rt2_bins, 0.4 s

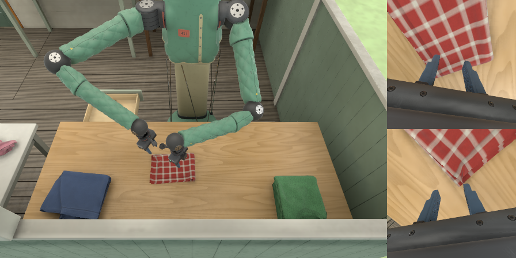R 668 -230 896, 1 19 -98, 87 -49 -8, 44. L 758 -63 902, 1 10 -99, -86 51 5, 44. Base. Camera 1388 0 2116, -57 0 -82, 0 100 1

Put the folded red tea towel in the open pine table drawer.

0 133 133 124 108 122 180 152 101 150 122 116 121 182 154 128 128 128
